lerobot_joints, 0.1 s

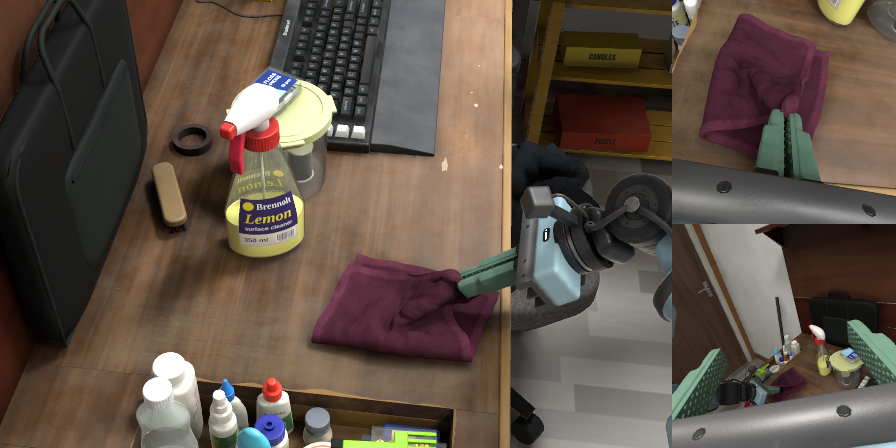R joints 67 38 -22 131 -82 53 -12, 409 -58 506, 16 98 -7, 99 -16 -2, 110. L joints -12 21 -8 130 -31 -61 -119, 327 354 52, 66 40 -64, 51 -86 -1, 3. Torso joints 427. Camera -31 969 852, 47 -52 -71, -74 -67 0
{"right_j1.pos": 66.8, "right_j2.pos": 37.5, "right_j3.pos": -21.7, "right_j4.pos": 131.0, "right_j5.pos": -82.5, "right_j6.pos": 53.0, "right_j7.pos": -11.7, "right_grip.pos": 100, "left_j1.pos": -11.5, "left_j2.pos": 20.9, "left_j3.pos": -8.2, "left_j4.pos": 129.9, "left_j5.pos": -30.9, "left_j6.pos": -61.2, "left_j7.pos": -119.2, "left_grip.pos": 3, "t1.pos": 427.3}

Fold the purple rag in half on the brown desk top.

{"right_j1.pos": 66.8, "right_j2.pos": 37.5, "right_j3.pos": -21.7, "right_j4.pos": 131.0, "right_j5.pos": -82.5, "right_j6.pos": 52.9, "right_j7.pos": -11.7, "right_grip.pos": 100, "left_j1.pos": -11.8, "left_j2.pos": 23.1, "left_j3.pos": -9.1, "left_j4.pos": 129.9, "left_j5.pos": -29.5, "left_j6.pos": -59.1, "left_j7.pos": -120.1, "left_grip.pos": 0, "t1.pos": 427.3}
